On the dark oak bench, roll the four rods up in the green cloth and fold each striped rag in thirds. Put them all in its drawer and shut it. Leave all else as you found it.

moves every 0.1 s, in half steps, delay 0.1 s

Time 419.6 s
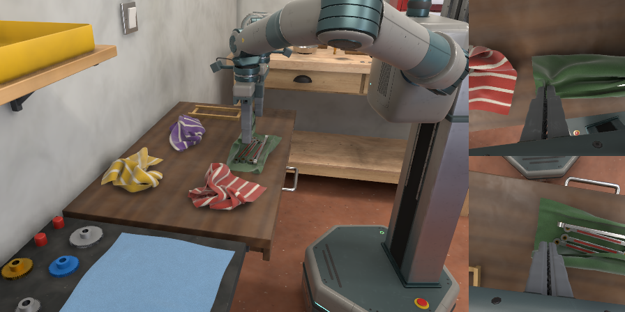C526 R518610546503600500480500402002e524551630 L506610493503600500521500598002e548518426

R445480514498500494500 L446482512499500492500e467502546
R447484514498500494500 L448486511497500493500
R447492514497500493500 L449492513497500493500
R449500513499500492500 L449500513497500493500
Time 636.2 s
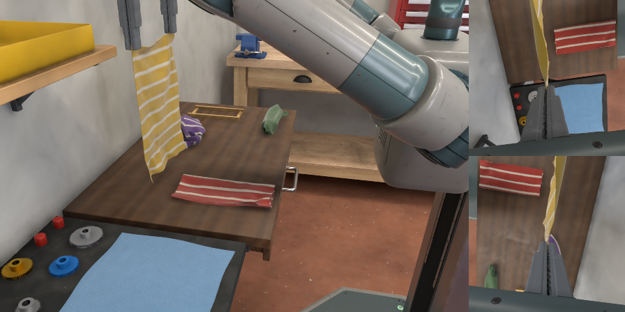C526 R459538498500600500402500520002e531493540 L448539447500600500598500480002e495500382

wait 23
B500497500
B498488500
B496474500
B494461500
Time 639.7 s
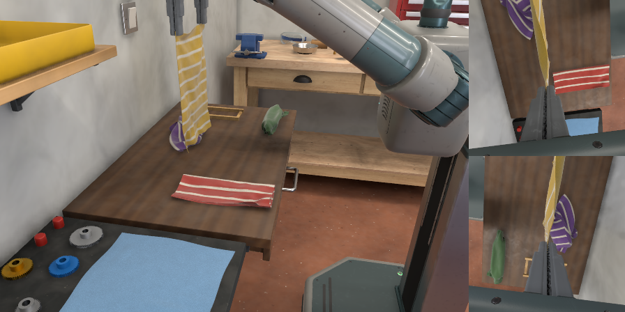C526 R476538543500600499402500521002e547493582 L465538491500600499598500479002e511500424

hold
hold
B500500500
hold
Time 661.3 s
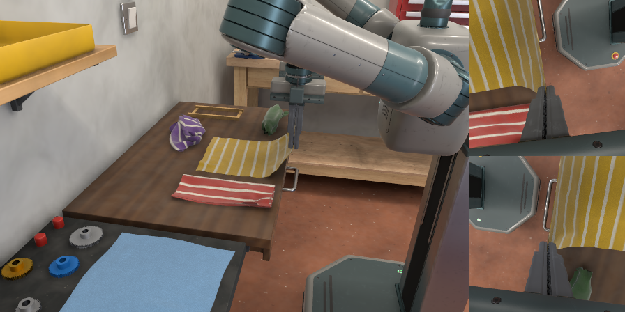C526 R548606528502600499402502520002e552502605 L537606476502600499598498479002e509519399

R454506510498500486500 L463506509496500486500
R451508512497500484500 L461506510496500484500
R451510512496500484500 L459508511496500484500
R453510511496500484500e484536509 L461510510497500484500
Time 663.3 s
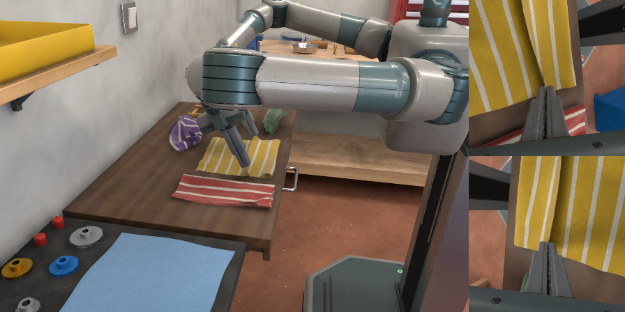C526 R516624535545589490413546518002e536536604 L507624482545589490587454481002e499544410

R488510503500500494500 L488510503498500494500
R492508501498500494500 L493508503498500494500
L496504502
L498502501
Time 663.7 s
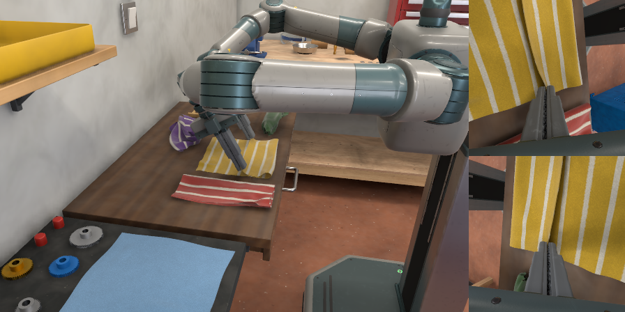C526 R514626536548587490415549518002e535539602 L505626483548587489585451481002e499546412

hold
hold
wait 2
R498500501 L498498501
R496500502 L496500502
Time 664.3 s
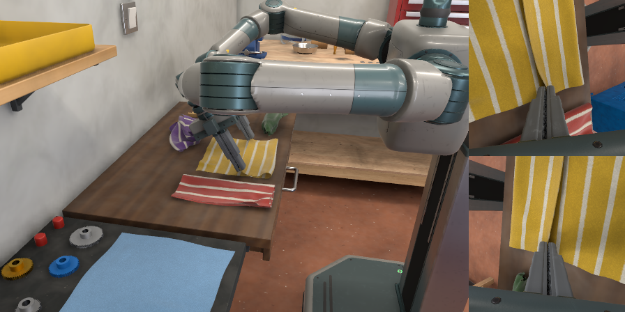C526 R513627536549587489415550517002e535539602 L505627483548587489585450482002e499547412

R493502503 L494500502
R492502501500500500510 L492502501500500500505
R490502502502500504506 L488500503502500504500
R488500503502500510506 L488500503504500509506e500492504
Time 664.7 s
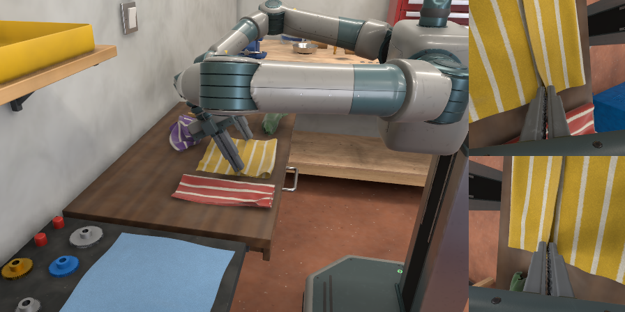C526 R512627536548587489415550517005e534540602 L503627483548587489585451482004e498547413

R486498504505500517500 L486498504505500517500
R486498504506500524505e509470505 L486498504506500524505
R486498504505500528500 L486498504505500528500
R484498504506500530505 L486498504506500530505
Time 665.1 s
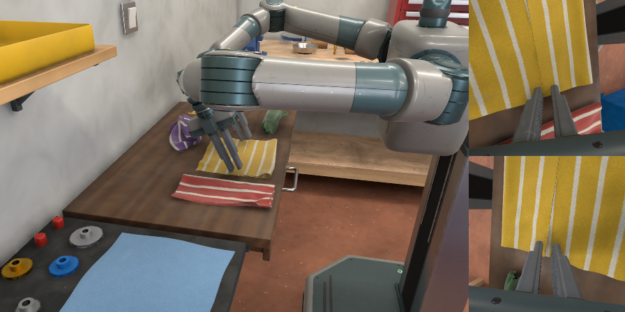C526 R509627537538592492410539519015e536535603 L501627484538592491590461480014e499543411

R486498504505500528500 L488500503507500527500
R490498502504500524500 L491498504506500524500
R494498500 L494498502
R498498501501500508500
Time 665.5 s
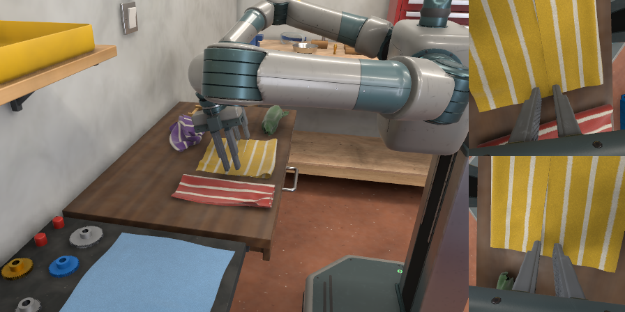C526 R507627537525597494405525519020e538531605 L499627484525597494595475479019e500540408

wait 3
L502498499
hold
hold
L501500497
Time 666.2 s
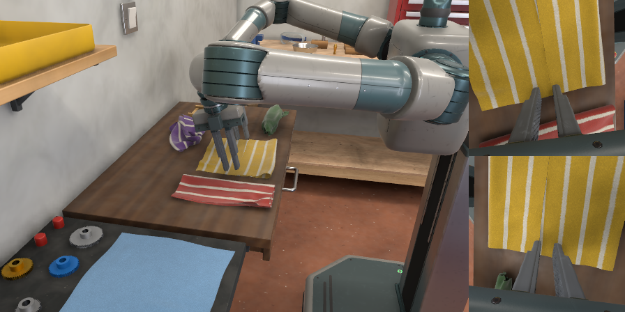C526 R507627537523597494405524520020e538531605 L498627484524597495595475479019e500540408

hold
hold
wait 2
R492490501502500504500 L493490505500500504500
R483482505501500508507 L483482507502500510507
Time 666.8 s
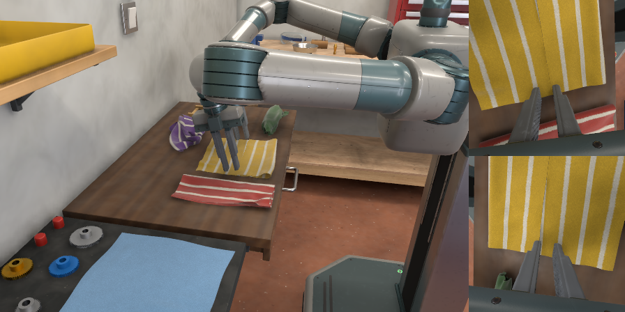C526 R507627537524597494405524520020e538531605 L498628484524597495595475479019e500540407

R468472507504500514500 L471472512504500514500
R461468510504500516500 L463468516505500517500
R454470510503500518500 L458468518503500518500
R453476511503500518500 L453474518503500516500e500480515
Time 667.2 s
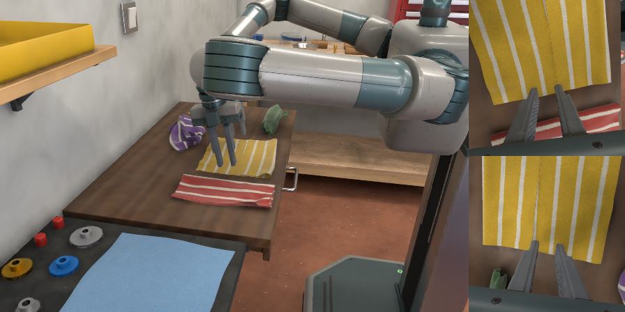C526 R501623538517599496403517520027e539527604 L493624486516599496596483479026e501537408

R450490510502500514500 L451490516502500514500e498490516
R448502511503500512500 L448504515503500512500e495502519
R446516512502500510500 L445516514502500510500e493512520
R446524512502500510500 L445524514501500508500e492516523
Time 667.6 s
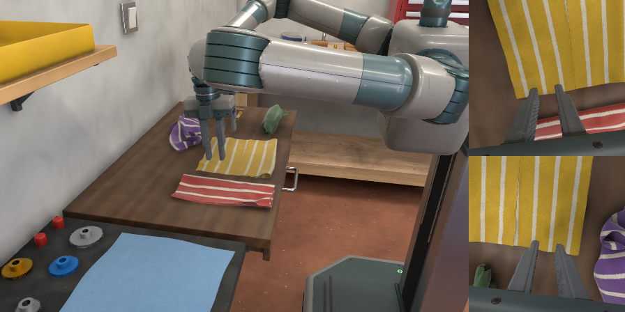C526 R493622540509600498402509520027e538527603 L485622489509600498597491479026e500536411

R453526511 L451526512501500508500
R463522509502500506500 L461522510
R476514506 L476514506
L488506503502500504500
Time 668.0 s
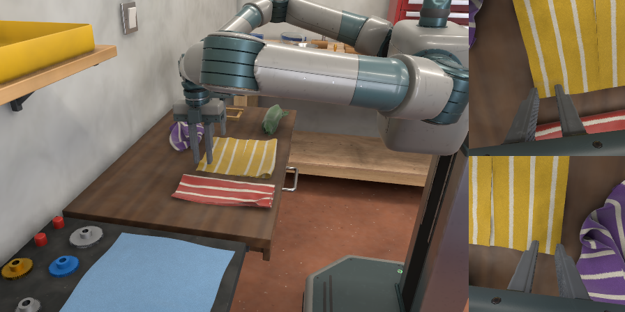C526 R485626542506600498402506520027e537530602 L477626491506600498598494479026e500538413

hold
hold
hold
R502504499 L503502501
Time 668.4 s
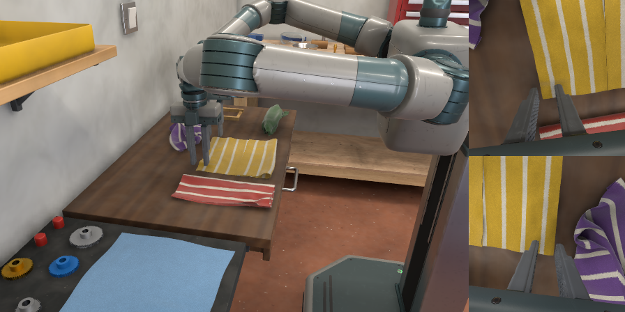C526 R484627542505600499402505520027e536530601 L475627491504600499598496479026e499539414

R502508499 L503508501
R499514498e495508493 L503514501
R499518498 L503518501
R499518498 L503516501
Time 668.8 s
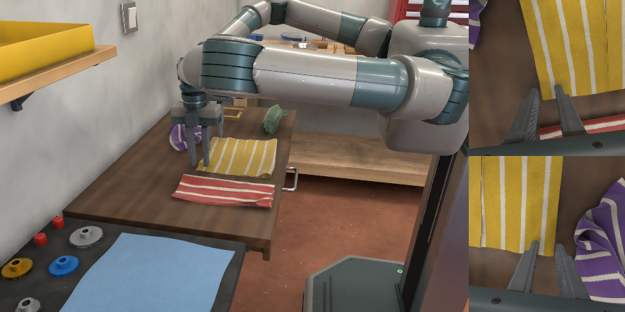C526 R484629542505600499402505520027e535531600 L476629491504600499598496479026e499540414

R499514498 L502514499
L502508499
hold
R503502501498500501496 L502502499500500500496
